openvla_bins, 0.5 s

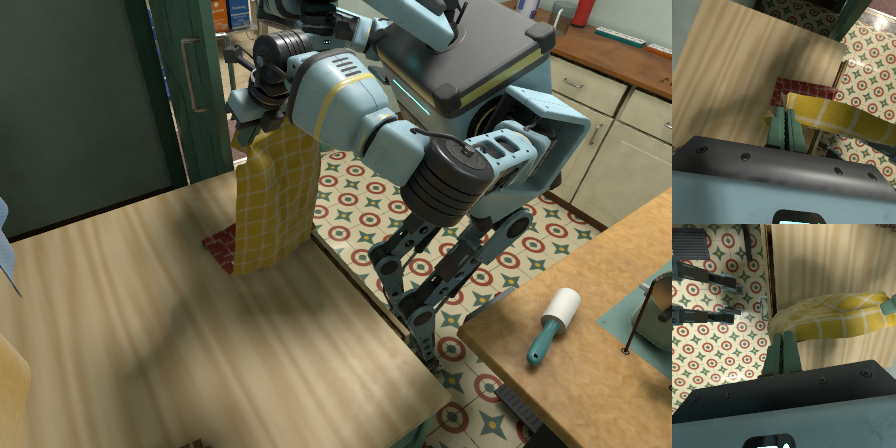R -39 -265 910, -4 88 47, -69 32 -65, 2. L -169 -162 826, -43 44 78, 71 -37 60, 3. Base. Camera 974, 4 -74 -68

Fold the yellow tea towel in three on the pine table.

128 128 128 128 128 128 9 128 128 128 128 128 128 13 128 128 128
